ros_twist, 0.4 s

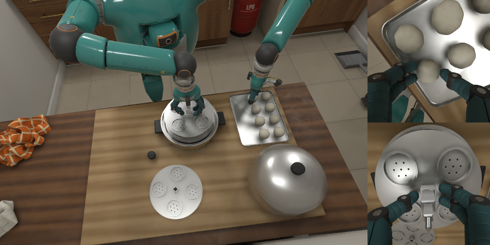R 459 10 130, 0 1 -100, 17 98 1, 32, tips 0 -25 145, 12 24 146, -12 24 146. L 417 302 39, 0 0 -100, 77 -64 0, 35, tips 0 27 145, 12 -25 146, -12 -26 146. Base. Camera 887 -83 805, -50 8 -86, 27 96 -7

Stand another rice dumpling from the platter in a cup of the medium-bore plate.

right_twist: {linear: {x: 0.067, y: -0.012, z: 0.075}, angular: {x: 0.04, y: -0.08, z: 0.05}}
right_gripper: {position: 0.026}
right_thumb: {thumb_x: 0.000, thumb_y: 0.011, thumb_z: 0.000}
right_index: {index_x: 0.000, index_y: -0.012, index_z: 0.000}
right_middle: {middle_x: 0.000, middle_y: -0.011, middle_z: 0.000}
left_twist: {linear: {x: 0.000, y: 0.000, z: 0.000}, angular: {x: 0.00, y: 0.00, z: 0.00}}
left_gripper: {position: 0.018}
left_thumb: {thumb_x: 0.000, thumb_y: -0.004, thumb_z: -0.001}
left_index: {index_x: 0.000, index_y: 0.001, index_z: -0.002}
left_middle: {middle_x: 0.000, middle_y: 0.003, middle_z: -0.002}
cmd_vel: {linear: {x: 0.000, y: 0.000}, angular: {z: 0.000}}
